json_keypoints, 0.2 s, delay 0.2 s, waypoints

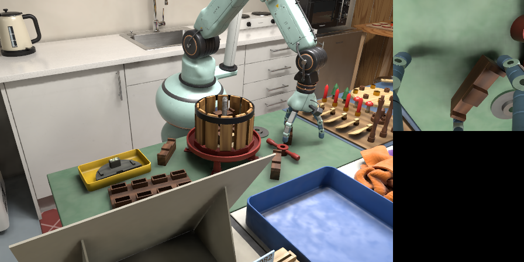R 462 69 30, -4 -3 -100, -74 -67 5, 133, tips 0 -82 147, 61 35 150, -61 35 149. Base. Camera 1138 -778 576, -74 48 -47, 54 84 -1
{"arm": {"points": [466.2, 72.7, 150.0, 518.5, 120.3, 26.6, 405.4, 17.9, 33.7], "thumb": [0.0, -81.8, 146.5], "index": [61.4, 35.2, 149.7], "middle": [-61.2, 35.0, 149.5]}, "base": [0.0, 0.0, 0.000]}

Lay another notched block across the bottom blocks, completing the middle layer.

{"arm": {"points": [466.3, 72.7, 150.0, 511.6, 114.0, 27.0, 412.3, 24.2, 33.3], "thumb": [0.0, -81.4, 146.4], "index": [50.3, 30.5, 152.1], "middle": [-49.5, 29.7, 151.8]}, "base": [-0.1, 0.1, 0.000]}
